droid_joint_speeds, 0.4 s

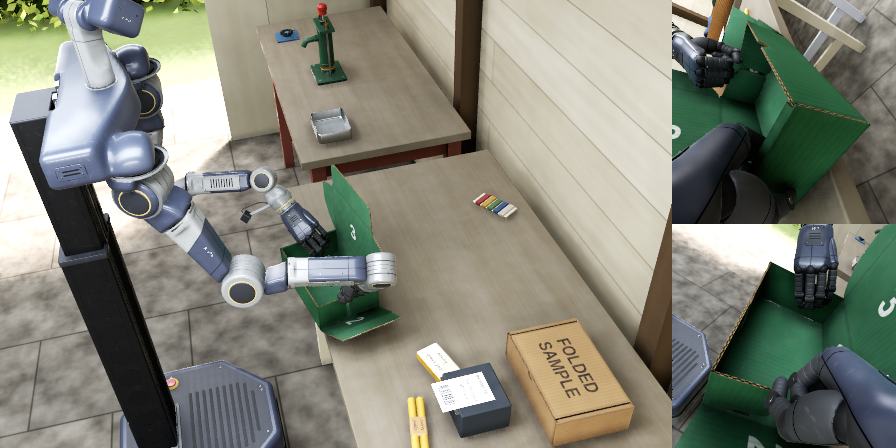R joints 20 38 -12 49 42 -104 -97, 471 -213 53, -19 0 -98, -4 100 1, 0, tips 34 65 102, 21 42 63, 5 40 64, -10 38 59, -22 38 55. L joints 2 -3 -17 93 28 -55 -82, 437 43 36, 44 8 -90, -20 98 -1, 5, tips 15 -44 122, 21 -64 123, 4 -64 123, -12 -65 121, -28 -68 109. Torso joints 662. Base. Camera 256 -1456 1314, 13 77 -62, 97 -22 -8

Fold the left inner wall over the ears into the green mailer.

[0.01, -0.02, 0.01, 0.12, 0.01, -0.08, 0.06, 1.00, 0.000, 0.000, 0.000, 0.000, 0.000, 0.000, 0.000, 0.000, 0.000, 0.000, 0.000, 0.000, 0.000, 0.000, 0.000, -0.12, -0.14, -0.17, 0.03, -0.71, 0.39, 0.42, 1.00, 0.000, 0.000, 0.000, 0.000, -0.002, 0.002, 0.000, -0.003, 0.002, 0.000, 0.000, 0.000, 0.000, 0.003, 0.000, 0.000, 0.000, 0.000, 0.000]
